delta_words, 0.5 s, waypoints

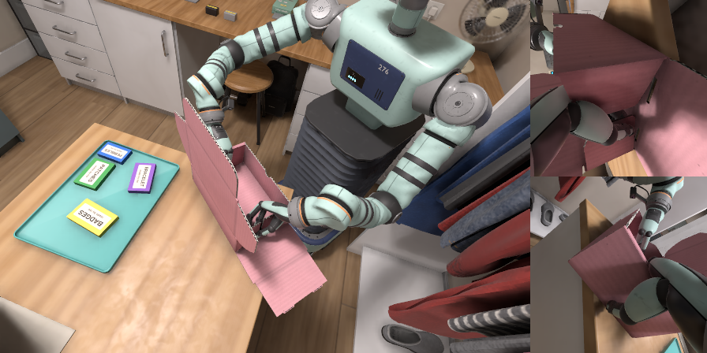R -40 581 448, -9 97 -24, 53 -16 -83, 5, tips 12 34 102, 18 51 105, 3 52 104. L 55 578 260, -52 73 -45, 61 -6 -79, 0, tips 14 -32 104, 19 -42 106, 4 -42 104. Base. Camera 1439, 11 80 59, 99 -14 0

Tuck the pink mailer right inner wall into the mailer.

R down 14 near 1 tipaway 6 cw 1 tipleft 4 close 5t502504499i499494498m500497500 L down 4 near 2 tipnear 1t501482492i498508497m500503498 B500500500
